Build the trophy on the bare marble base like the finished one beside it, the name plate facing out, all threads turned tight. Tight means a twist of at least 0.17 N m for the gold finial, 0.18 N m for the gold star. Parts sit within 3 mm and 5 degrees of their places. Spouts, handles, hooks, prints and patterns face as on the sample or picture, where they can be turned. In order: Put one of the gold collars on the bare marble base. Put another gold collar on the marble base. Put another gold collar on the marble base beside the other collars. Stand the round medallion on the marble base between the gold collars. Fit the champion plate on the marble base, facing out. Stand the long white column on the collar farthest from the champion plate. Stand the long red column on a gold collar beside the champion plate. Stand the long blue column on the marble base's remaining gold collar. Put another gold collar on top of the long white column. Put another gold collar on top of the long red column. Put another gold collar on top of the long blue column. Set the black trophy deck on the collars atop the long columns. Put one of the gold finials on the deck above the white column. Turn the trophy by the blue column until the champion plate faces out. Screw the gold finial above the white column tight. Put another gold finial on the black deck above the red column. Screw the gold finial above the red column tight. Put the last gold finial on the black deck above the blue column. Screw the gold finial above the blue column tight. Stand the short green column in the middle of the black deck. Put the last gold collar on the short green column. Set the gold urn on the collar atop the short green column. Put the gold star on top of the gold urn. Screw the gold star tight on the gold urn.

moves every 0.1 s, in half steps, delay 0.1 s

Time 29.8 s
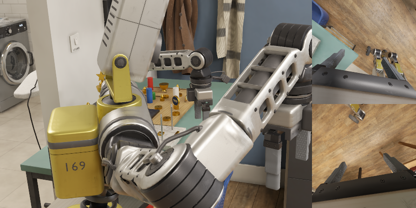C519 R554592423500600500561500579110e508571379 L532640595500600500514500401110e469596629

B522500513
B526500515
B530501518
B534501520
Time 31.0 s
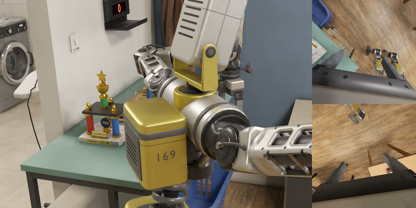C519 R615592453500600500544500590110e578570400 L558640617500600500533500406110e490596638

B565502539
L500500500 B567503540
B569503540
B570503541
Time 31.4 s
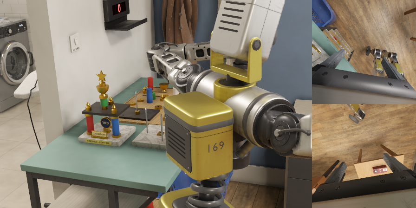C519 R646593476500600500533500594110e616570419 L571640632500600500544500410110e501596645

B572503543
B573503544
B574503544
B575503544
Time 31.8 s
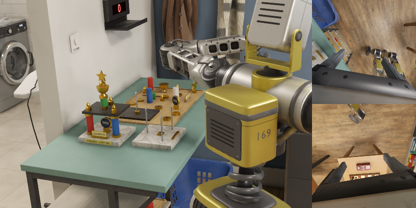C519 R678592506500600500521500598110e656570445 L584640651500600500555500417110e512596654

B575503544
B575503544
B575503544
B574503544
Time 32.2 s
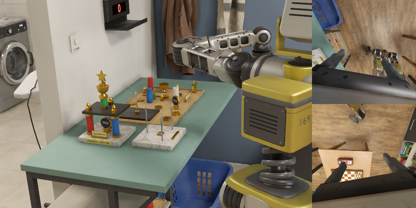C519 R708593540500600500507500600110e693570478 L594640672500600500566500425110e523596666

B574503544
B573503543
B571503542
B569503542
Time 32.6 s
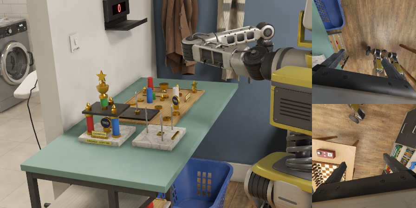C519 R732592579500600500494500600110e726570515 L602640693500600500575500434110e532596678

B568502541
B566502539
B564502537
B561502536
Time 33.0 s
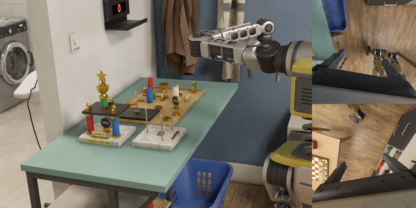C519 R749593616500600500482500598110e751570552 L606640714500600500583500444110e539596690

B558502534
B554502532
B551501531
B548501529
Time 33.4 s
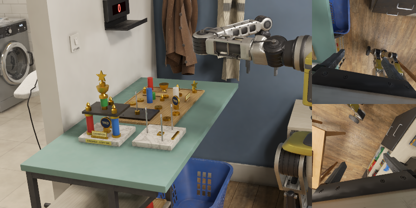C519 R760593650500600500471500596110e769570586 L608640733500600500588500453110e543596702

B545501526
B541501524
R499500498 B537501522
B533501520
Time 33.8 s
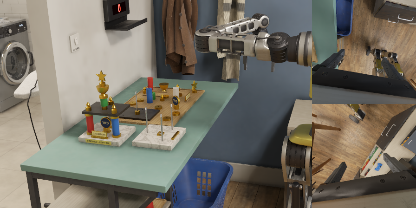C519 R766593677500600500464500593110e780570614 L608640747500600500592500460110e546596711

L500500500 B528500517
R499500498 B524500514
B520500511
B515500509
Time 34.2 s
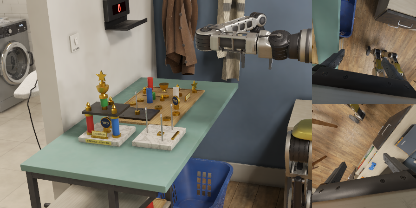C519 R769593694500600500459500591110e786571632 L607640756500600500594500465110e547596716

B510500506
B506500504
B502500503
B501500506
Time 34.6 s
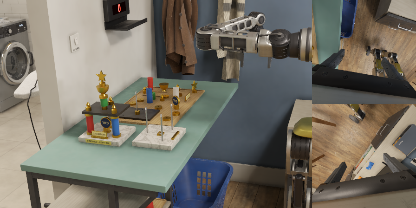C519 R770593701500600500457500590110e789571640 L606640759500600500594500467110e548596719

B503500514
B506500524
B508500533
R498500502 B510501540
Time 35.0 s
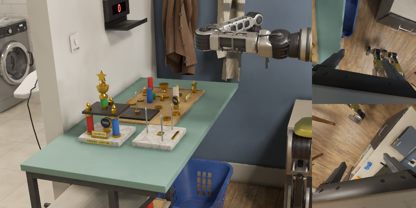C519 R768593706500600500453500588110e790571646 L603640758500600500596500471110e546596715

B511501547
L498500500 B513501555
R500500502 B514500561
B515500567
